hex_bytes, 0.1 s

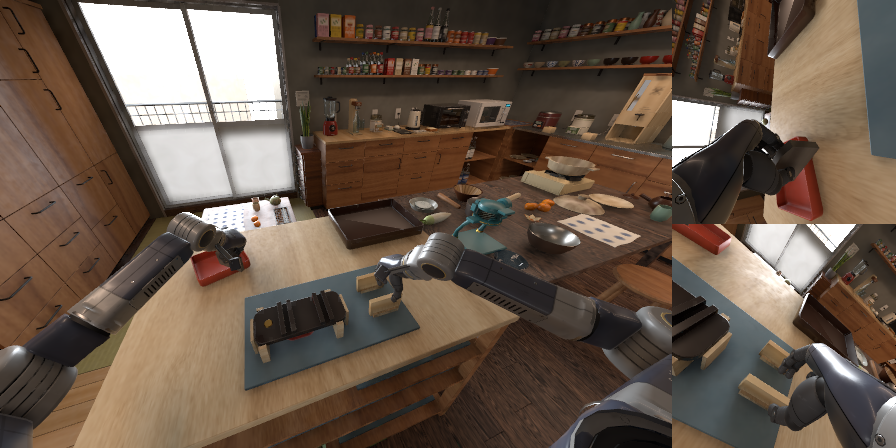R 142 484 413, 0 100 -1, -32 1 95, 46, tips 15 16 124, 24 77 126, 7 77 125, -10 40 66, -22 39 60. L -328 468 520, -43 88 19, -47 -4 -88, 7, tips 15 -35 124, 21 -57 126, 4 -57 125, -13 -57 122, -27 -53 110. Base. Head -10 33. Camera 587, 0 55 84, 100 0 0

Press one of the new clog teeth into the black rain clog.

80080080080080080086480080080080080080080080080080080080080080080071A7A88BA7CC7F97CEFFF800800800800800800800800800800800800800800800800800800800800
